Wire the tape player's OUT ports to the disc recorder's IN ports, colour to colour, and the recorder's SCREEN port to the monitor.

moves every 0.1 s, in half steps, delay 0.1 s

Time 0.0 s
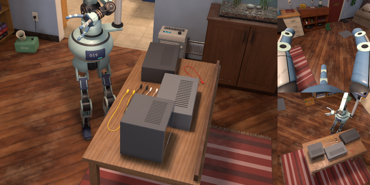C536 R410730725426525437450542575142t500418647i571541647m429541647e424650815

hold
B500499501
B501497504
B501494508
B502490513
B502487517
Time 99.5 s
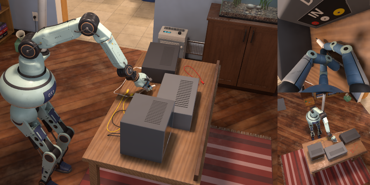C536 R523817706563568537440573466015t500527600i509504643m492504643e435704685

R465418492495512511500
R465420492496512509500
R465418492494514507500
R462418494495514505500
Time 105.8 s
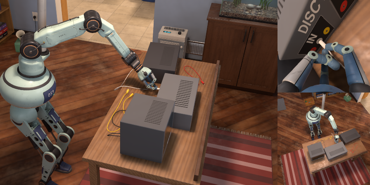C536 R534817703571562466436576507018t500528602i509508643m492508644e437711709

R509500488
R510498492
R513500499
R513500499t500500501
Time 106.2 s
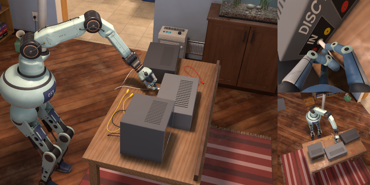C536 R535817703571562466436576507017t500528600i509507643m492508644e437711709

R513500495t500501501
Rt500501502
R512500492
hold
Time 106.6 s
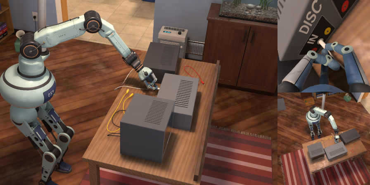C536 R535817703571562466436576507018t500528602i509507643m492508644e437711709

hold
R505500495
R500502498
R500502498t500499498
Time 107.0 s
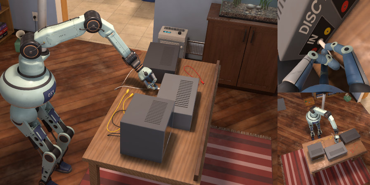C536 R534817703571562466436577507017t500529602i509506643m492507644e437711709

Rt500499499
Ri493499497m509496495
Rt500500501
Ri507504499m494503499
Rm492504499
Ri508504499m492504499
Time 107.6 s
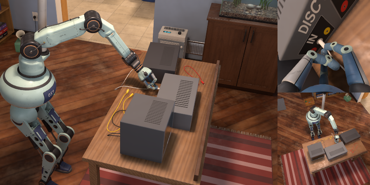C536 R534817703571562466436577506017t500528602i509505643m492506643e437711709

Rt500500498i508504501m491505501
R498500500i503502503m496502503
Ri500500503m499500503
Ri498499503m501498503
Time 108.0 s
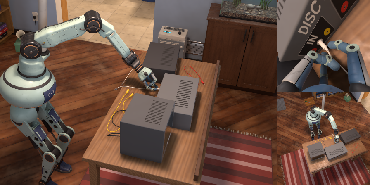C536 R534818703571561466437577506031t500528600i519510643m482511644e437711709

hold
Rt500500501m501499501
Rt500500502
Rm501500500
hold
Rt500500501
R498494502
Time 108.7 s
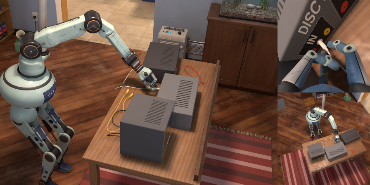C536 R534818703571561466437577506028t500528602i517509646m483510647e437711709

R487468505499494504500
R474442508500488508500
R472442506499482512500
R476454499498476516500i500500501
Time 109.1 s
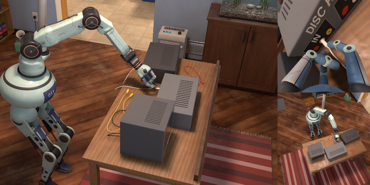C536 R532811704571563469434575503028t500528603i517509646m483510647e434704708

R478464489500474518500
R475468484500474518500
R471476475500472518500
R468482468500472518500
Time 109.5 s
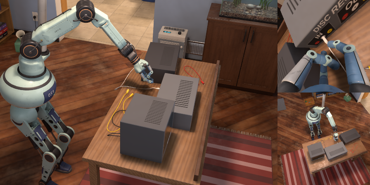C536 R526803702567572481426566490028t500528602i517509647m483510647e428691702

R468490460500472516500
R468496458503470515500
R463500457505468515500
R457502455505466513500
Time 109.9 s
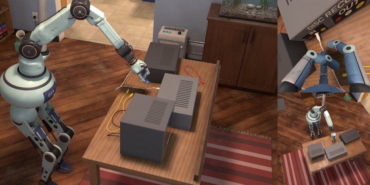C536 R519800695560580496423557473028t500528603i517509647m483510646e424684693

R452502460506464510500
R446502465509464506500
R445502471511464505500
R442502477512464503500
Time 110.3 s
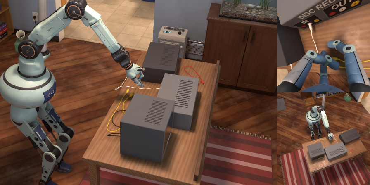C536 R508800687553584515428553456028t500528602i517509647m483510646e420680683

R442506483514466501500
R441512487517466498500
R449524489517468496500
R457536492518468494500
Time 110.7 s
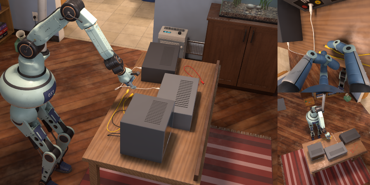C536 R495801684546581537441559445028t500528603i517509647m483510646e417680674

R472546496519470490500
R484554498522472486500
R493564503519476488500
R501568504514484491500
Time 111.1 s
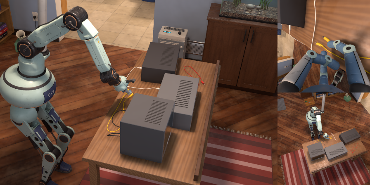C536 R489810684541570558459571443028t500528602i517509647m483510646e423690664

R503544505507492495500
R500514502
hold
R500500500500500500500
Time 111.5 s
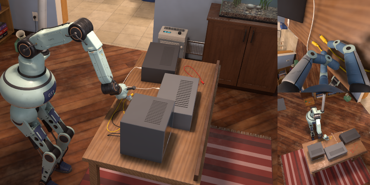C536 R489819685539565565467576444028t500528603i517509647m483510646e428701660

R503502503
R511516517502498500500
R516530530
R513532525
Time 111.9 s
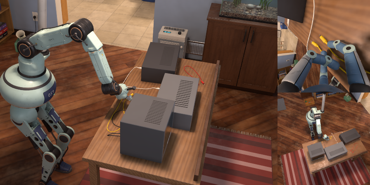C536 R489820686539564566467577445028t500528603i517509647m483510646e429702661

R507526514500500498500
R503514505
R500506502500500500500i500501500
Ri500504500m499504502
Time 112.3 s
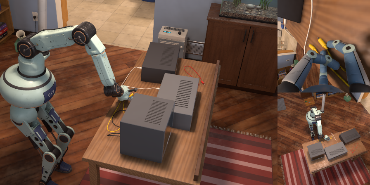C536 R491825690539564567468577445027t500528602i516508647m484507646e432707662

Ri500506500m499506502
Ri500508500m498509503
Ri490500501m510500501
R500506500i485494494m517493491
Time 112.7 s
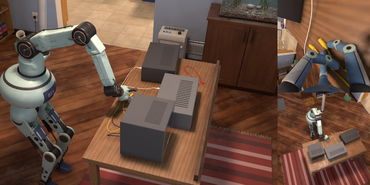C536 R491825690539564567468577445027t500528603i516509646m484508646e432707662

Ri487494494m515494491
Ri491496494m511495492
Ri493500497m509499496
hold
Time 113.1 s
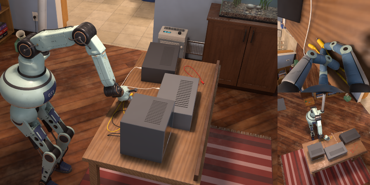C536 R491826690539564567468577445015t500528603i509504644m492503643e432707662

Rt500500498m508500496
Rm509499496
Rt500500498m510499495
hold
hold
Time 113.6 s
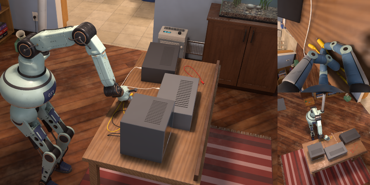C536 R491826690539564567468577445015t500528600i509504644m493503643e432707662

R500472500503510503500
R500444500505520505500
R500442500507528506500
R500450502509532506500
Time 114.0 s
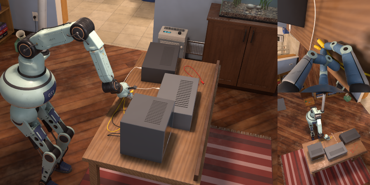C536 R492818690544563564460577451015t500528600i510504644m493503643e429701663

R502454502508534508500
R505456503508534508500
R511458505511534507500
R519460506511534505500
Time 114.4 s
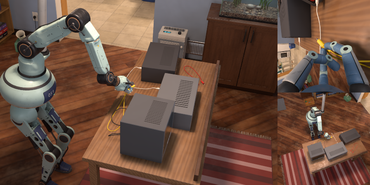C536 R493808690556562555445577468015t500528600i510504644m493503643e424691667

R527466508511534505500
R533474509511534507500
R539480511509534504500
R542486514510534502500
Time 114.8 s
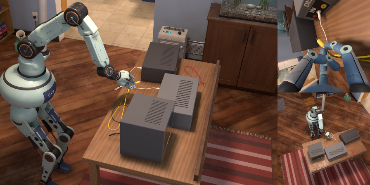C536 R499801691566561544436577490015t500528600i510505644m493503643e421685672

R542494514512534503500
R544500512512536503500
R544504512512536503500
R542510514512534503500
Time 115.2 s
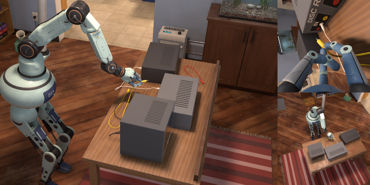C536 R509800694575559530435575514015t500528600i510505644m493503643e423685679

R541516511512534501500
R537522508512534501500
R533528507512534501500
R529534507511534498500
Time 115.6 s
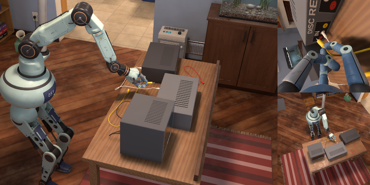C536 R518804695580558516441572537015t500528600i510505644m493503643e427690685

R526546502509532498500
R523552499508526500500
R517548498504514499500
R511540496
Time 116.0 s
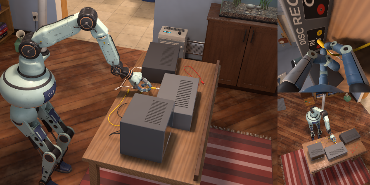C536 R523814695582557503450568553015t500528600i510505644m493503643e433699690

R505522497
hold
R500500500
hold
R502500500500502500500
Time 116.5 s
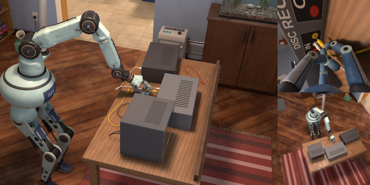C536 R525818695582557503451569553015t500528600i510505645m493503643e436704691

R509500498501506504500
R515498497503508507500
R515498499
R513498499
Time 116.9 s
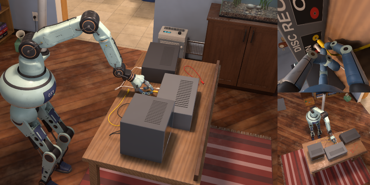C536 R527818694581559500451567556015t500528600i510505645m493503643e436704691

R511500496
R513498495
R515496495
R517496496t500500499
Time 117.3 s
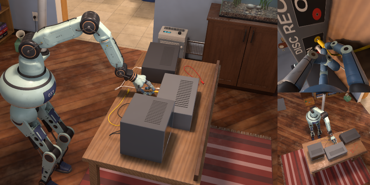C536 R529818694581559500451567556016t500528600i511506645m494505643e436705691

hold
Ri491498496m508496495
R507500497t500500501
Rt500500502
R507500497500502500500
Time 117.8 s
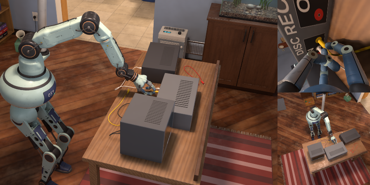C536 R530818694581559500451567556016t500528599i511506645m494506643e436705691

R511496496
R515494495
R515496497
R516498500
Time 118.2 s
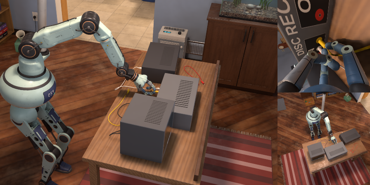C536 R530817693580560500451566556017t500528601i511507645m495507643e436705691

R514498493
R511498486
R514498493t500500499
R516500502m507491495
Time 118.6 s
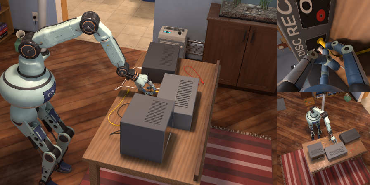C536 R531817693580560500451566556019t500528601i512507645m495509643e436705691

R515500497t500500501
R510500490
R510498494t500500502m507493495
R512498501i491498496m508492495
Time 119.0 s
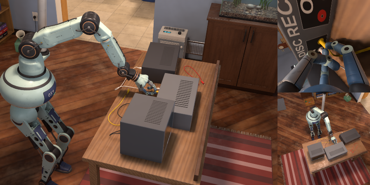C536 R532817693580560500451566556018t500528601i511507645m495509643e436705691

R513498499
R512500494t500500498
hold
hold
hold
